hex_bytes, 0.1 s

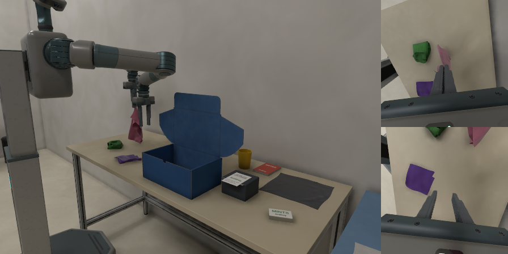R -279 331 1511, 0 100 0, 72 0 69, 44. L -386 251 1722, 0 100 0, 78 0 62, 2. Base. Camera 528, 0 23 97, 100 0 0

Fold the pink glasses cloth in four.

800800800800800800A8E800800800800800800FD0800800800
